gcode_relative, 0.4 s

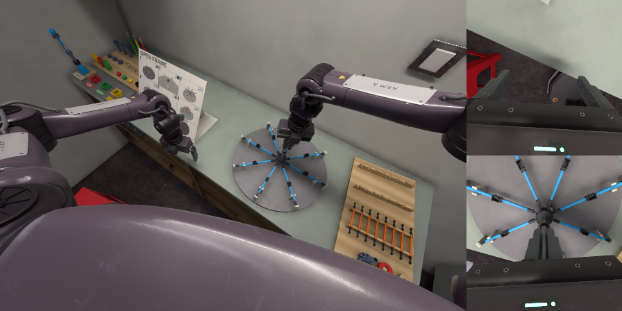R 535 -82 921, 0 0 -100, 10 -100 0, 9. L 436 333 828, 0 0 -100, 0 -100 0, 110. Base. Camera 122 20 1484, 49 13 -86, 26 -96 0

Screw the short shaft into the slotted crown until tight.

T1 G91 G1 X0.1 Y0.6 Z-0.9 A-0.3 B0.0 C-48.3 S0.0
